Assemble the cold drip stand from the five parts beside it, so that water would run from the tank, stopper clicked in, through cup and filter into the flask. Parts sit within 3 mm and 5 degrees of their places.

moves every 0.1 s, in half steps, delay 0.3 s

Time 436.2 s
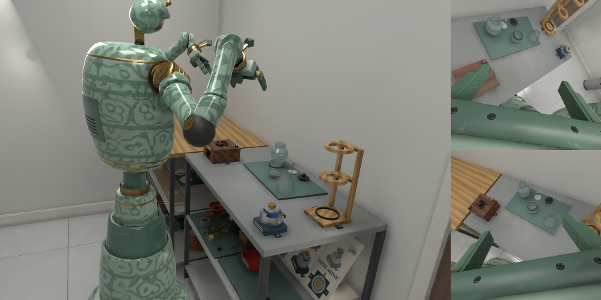C520 R525555562540564566587496451110e485575482 L486561671558568455465470411110e401567721

hold
B500499498
B500498492
B500495484
B501493476
B501490469
R501500498 B501488461
B501486454
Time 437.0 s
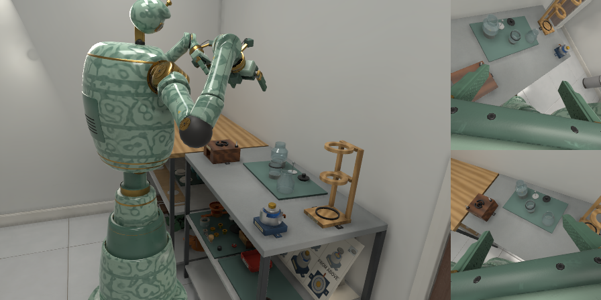C520 R525555558542564564586496448110e483575480 L489561668557567453463470412110e405567721

L499498497 B501484447
B501481441
B501479434
B500478429
B500477426
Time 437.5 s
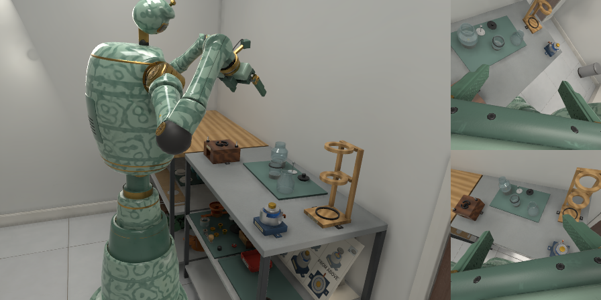C520 R522555534552564557576496435110e469575465 L505561648548567444449470420110e428567715

B501476421
B501475418
L500500500 B500474416
B500473415
B501474415
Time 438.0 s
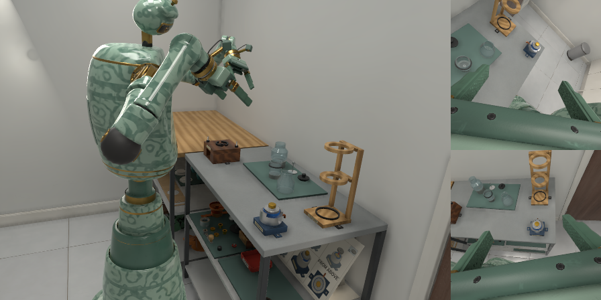C520 R509555496565564541556496417110e441575445 L523561611531568433429470436110e466567696

B501474414
B501474415
B501474417
B500475420
B500475422
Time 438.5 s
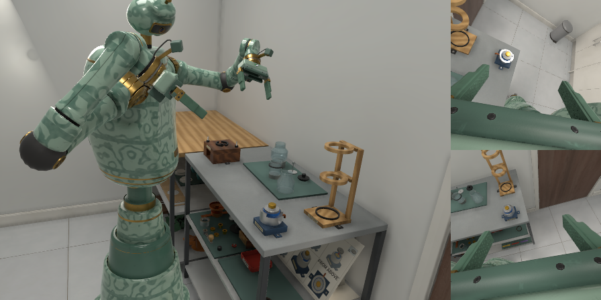C520 R482555459574564519527496404110e402575431 L532561564509568427413470461110e503567663

B501477426
B501479431
B501480435
B501482442
B501484448
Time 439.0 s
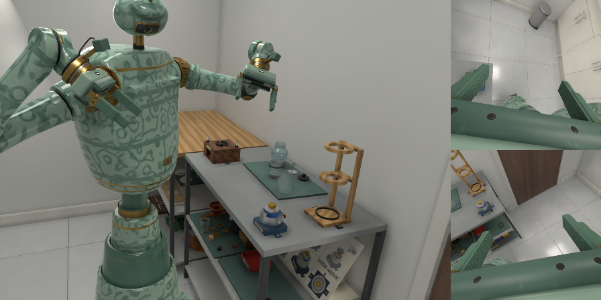C520 R449555433577564497499496400110e363575430 L525561520488568427405470488110e527567622

B501486455
B501488462
B500490469
B500493477
B500496486
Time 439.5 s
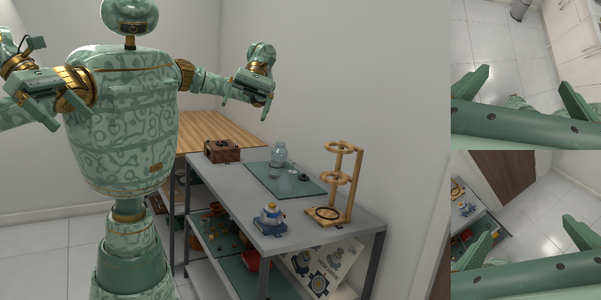C520 R422555422575564482480496402110e336575436 L515561492474568431405470506110e536567590

B500498494
hold
hold
hold
hold
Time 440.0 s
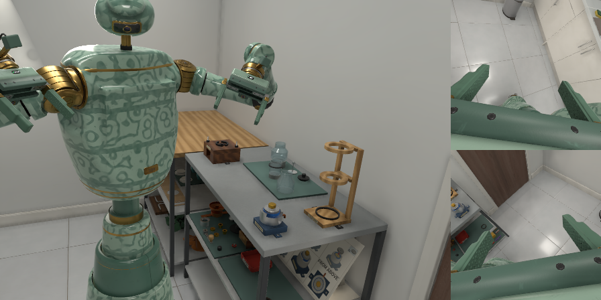C520 R414555420573564478474496404110e327575439 L510561484470568433405470512110e538567578

L502500501500498500500
L513502501499494502500
L525508503499490506500e496518509
L540512505499484511500e492530512
L554520507499476513500e490538517
L568528514500468513500e486542525
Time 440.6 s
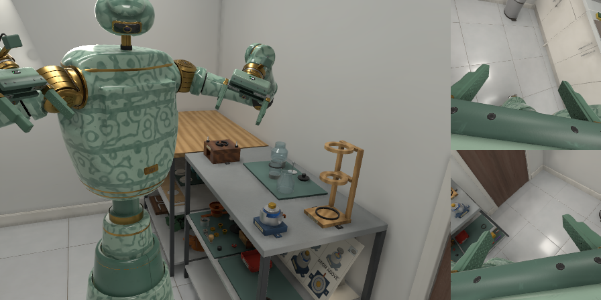C520 R414555420573564478474496404110e327575439 L512562484472567432405469509110e538568579

L582538523501462516500e483548532
L597550534504456520500e478552538
L608564548505450522500e471556544
L615574565508444521500e465554552
L621590585511438523500e460554558
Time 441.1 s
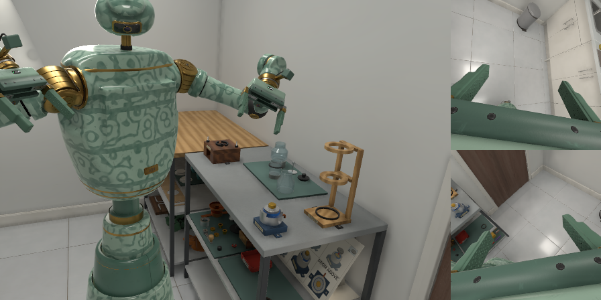C520 R414555420573564478474496404110e327575439 L529569488482564425411456484110e535578585

L619600609516436523500e455548563
L617610632519432522500e449544567
L608614656522430519500e445536571
L594614676526428519500e444528573
L579610696530428516500e443516575
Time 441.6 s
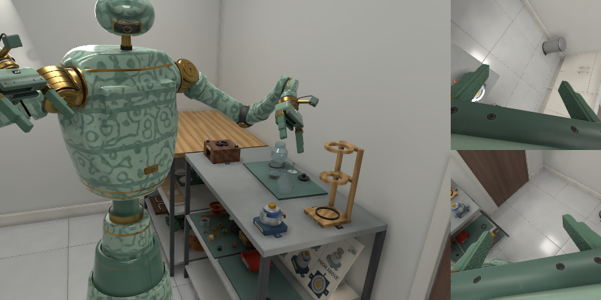C520 R414555420573564478474496404110e327575439 L560592510507570429443444440110e525592599

L561598709532430513500e444506573
L545582717533434509500e446498570
L530566719536436508500e449488567
L515548714537440506500e454482560
L503528702534444503500e457478555
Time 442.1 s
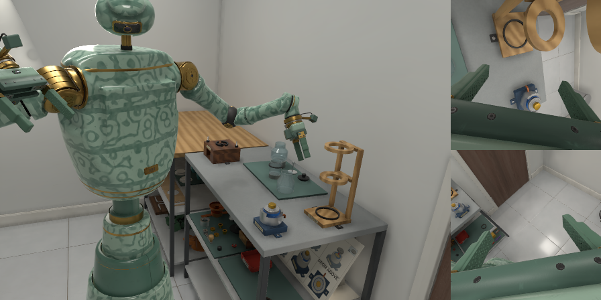C520 R414555420573564478474496404110e327575439 L582620559531586460502458409110e510598618

L495514687533450500500e462474548
L490500668531456499500e469472543
L487490646529462498500e475474535
L486484624527468499500e479474530
L487482600522476499500e485476524
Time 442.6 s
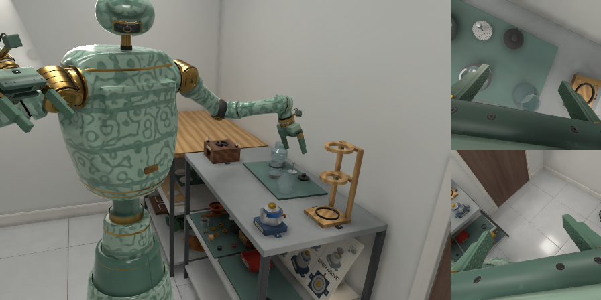C520 R414555420573564478474496404110e327575439 L584629612537593504548485414110e498594634

L490484575516482499500e487482518
L492486549512488497500e490488511
L494492526507492499500e495492506
L498496510
hold
